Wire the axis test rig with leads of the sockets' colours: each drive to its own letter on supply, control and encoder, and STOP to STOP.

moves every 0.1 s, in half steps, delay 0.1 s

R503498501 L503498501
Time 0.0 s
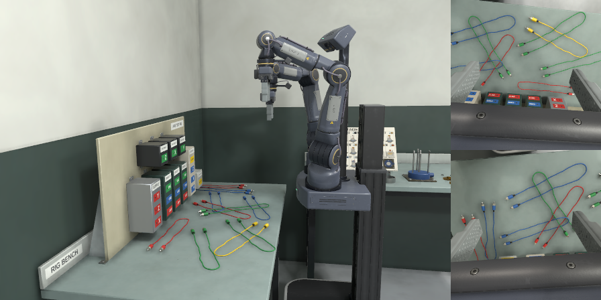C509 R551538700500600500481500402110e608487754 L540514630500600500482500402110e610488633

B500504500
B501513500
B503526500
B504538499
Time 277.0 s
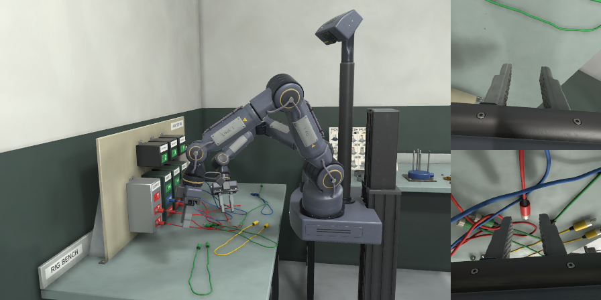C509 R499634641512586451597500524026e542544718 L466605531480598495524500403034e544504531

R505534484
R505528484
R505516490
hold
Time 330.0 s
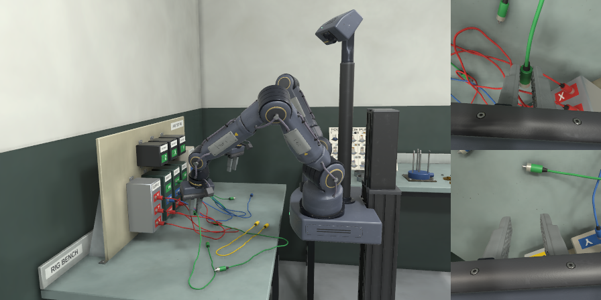C509 R504605724483598512441500419035e572498696 L470606579481593531415499448014e540506531

L521468609499438498500
L500480615502442499500
L474484619502444499500
L455486617502450499500
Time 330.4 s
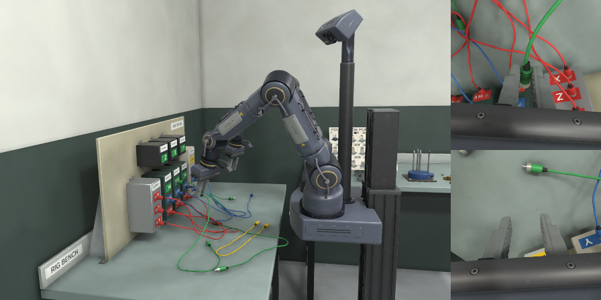C509 R504605724483598512441500419035e572498696 L472599602470593519446500416014e537501551

L438494591500458500500
R502498499 L434504571503466501500
L431512540503472501500
L436514522501480502500
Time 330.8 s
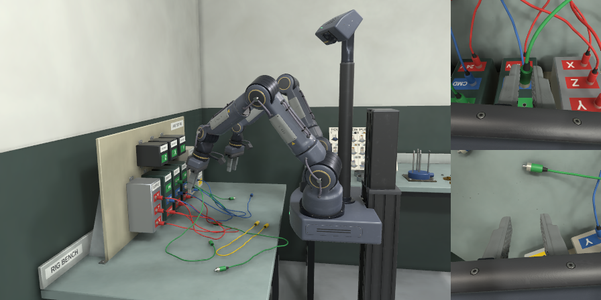C509 R504605724483598512441500419035e572498696 L460599619466594510471499404014e529505566

L459510509500488500500
hold
L499498498
hold
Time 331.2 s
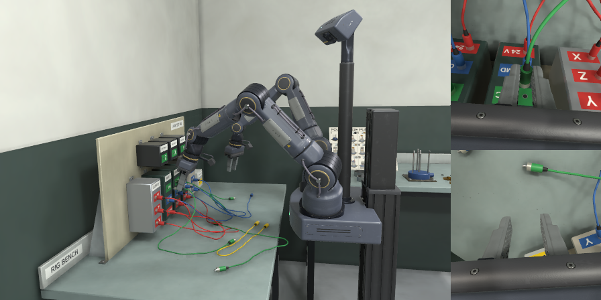C509 R504605724483598512441500419035e572498696 L451601622465594507480500402014e524510572

hold
hold
hold
hold
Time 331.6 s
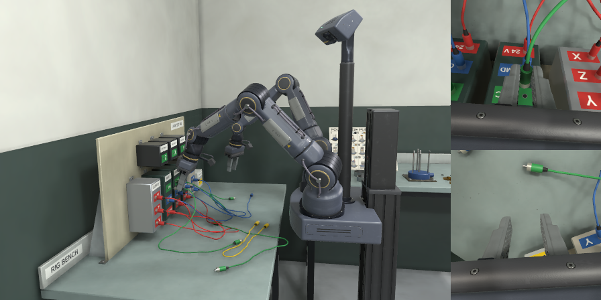C509 R504605724483598512441500419035e572498696 L451601622465593507480500402014e524510572

hold
hold
L487498500
L473496500
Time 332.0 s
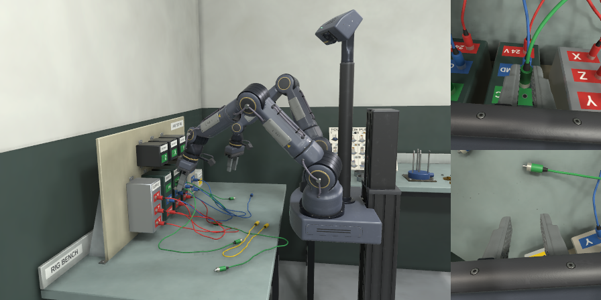C509 R504605724483598512441500419035e572498696 L451601622465593507480500402014e523510572

L471498501
L477498501
L482498503501500502500
L482496503
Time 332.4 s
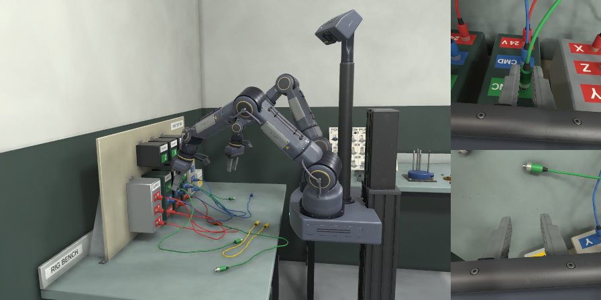C509 R504605724483598512441500419035e572498696 L445601623465594507480500402014e521513573

L480496504
L476496505
L480496504
hold
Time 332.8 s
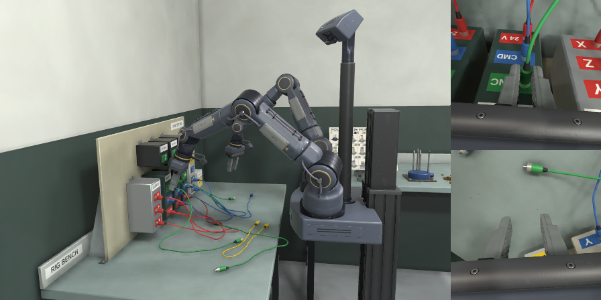C509 R504605724483598512441500419035e572498696 L443601623467594506481499402014e519515574

L494496500
L502496499
L504496499
L504496499
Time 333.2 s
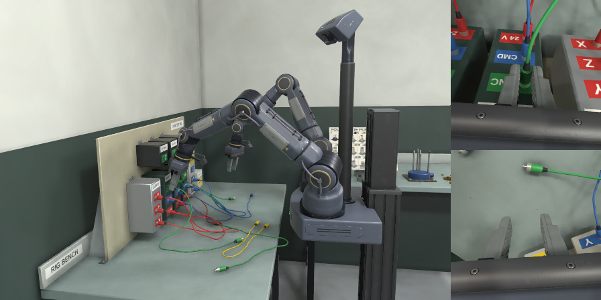C509 R504605724483598512441500419035e572498696 L443601623466594506481500402014e519515574

hold
hold
hold
hold
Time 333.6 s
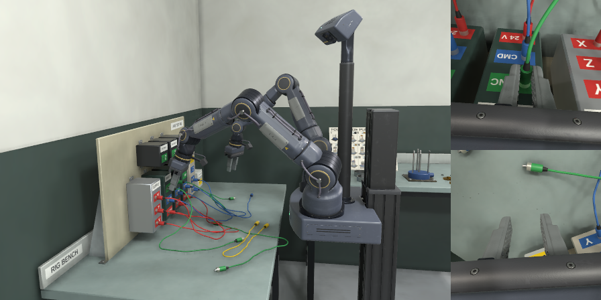C509 R504605724483598512441500419035e572498696 L443601623465593507481500402014e520514574

hold
hold
hold
hold
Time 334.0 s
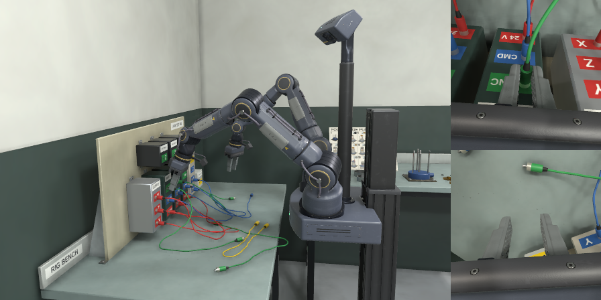C509 R504605724483598512441500419035e572498696 L443601623465593507481500402014e520514574

hold
hold
hold
hold
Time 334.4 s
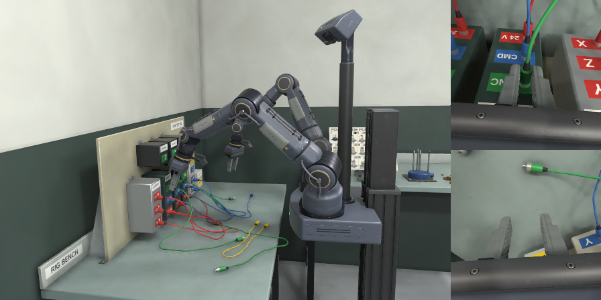C509 R504605724483598512441500419035e572498696 L443601623465593507480500402014e520514574

hold
hold
hold
hold
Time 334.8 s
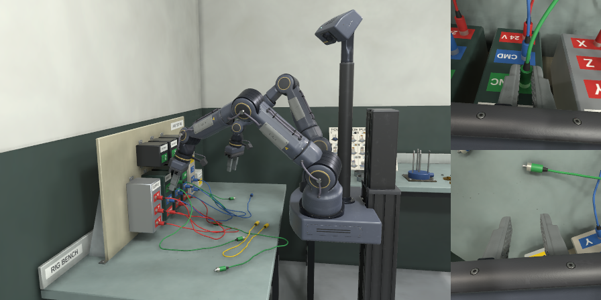C509 R504605724483598512441500419035e572498696 L443601623465593507480500402014e520514574

hold
hold
hold
hold
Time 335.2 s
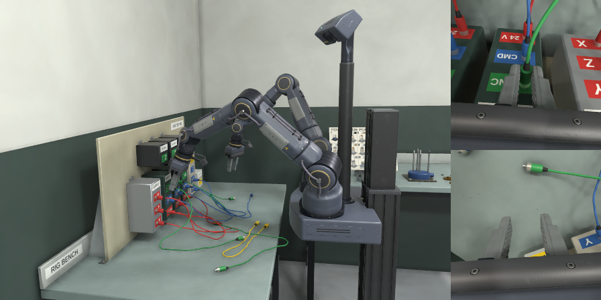C509 R504605724483598512441500419035e572498696 L443601623465593507480500402014e520514574

hold
hold
hold
hold
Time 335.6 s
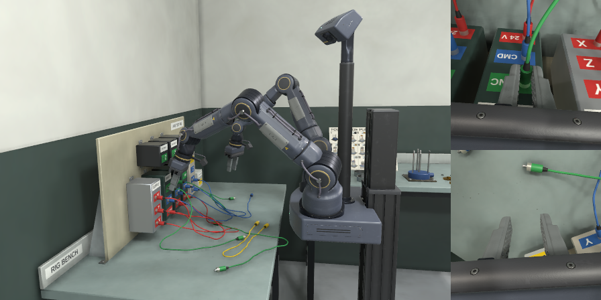C509 R504605724483598512441500419035e572498696 L443601623465593507480500402014e520514574

hold
hold
hold
hold
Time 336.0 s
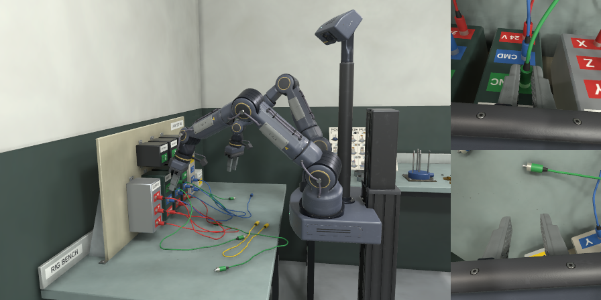C509 R504605724483598512441500419035e572498696 L443601623465593507480500402014e520514574

hold
hold
hold
hold
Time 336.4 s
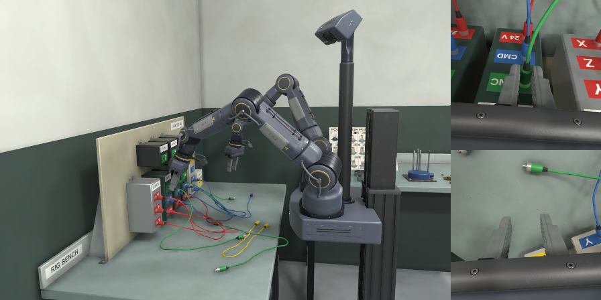C509 R504605724483598512441500419035e572498696 L443601623465593507480500402014e520514574

hold
hold
hold
hold
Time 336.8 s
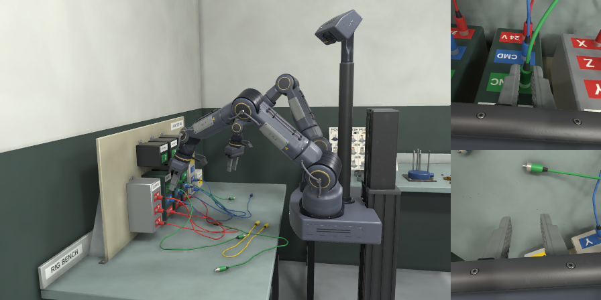C509 R504605724483598512441500419035e572498696 L443601623465593507480500402014e520514574

hold
hold
hold
hold
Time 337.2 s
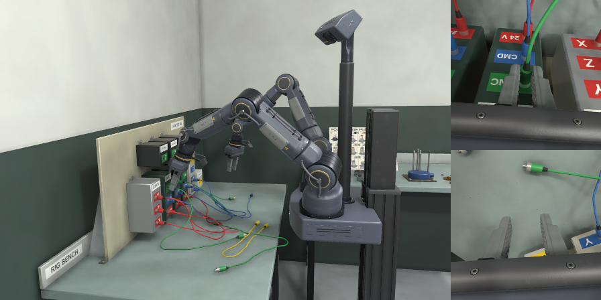C509 R504605724483598512441500419035e572498696 L443601623465593507480500402014e520514574

hold
hold
hold
hold
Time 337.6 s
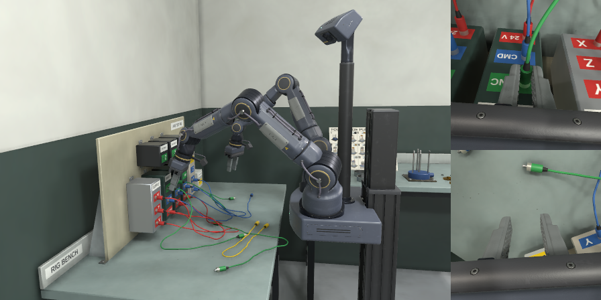C509 R504605724483598512441500419035e572498696 L443601623465593507480500402014e520514574

hold
hold
hold
hold
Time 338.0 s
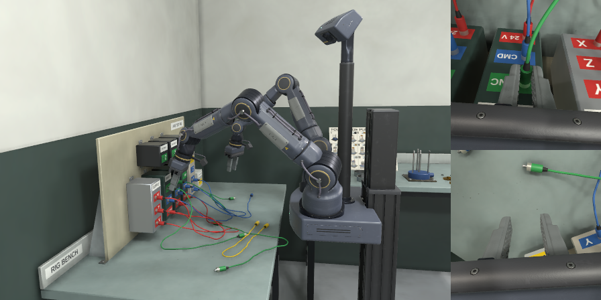C509 R504605724483598512441500419035e572498696 L443601623465593507480500402014e520514574

hold
hold
hold
hold
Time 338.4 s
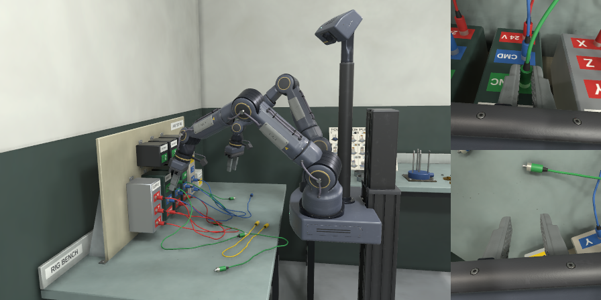C509 R504605724483598512441500419035e572498696 L443601623465593507480500402014e520514574

hold
hold
hold
hold
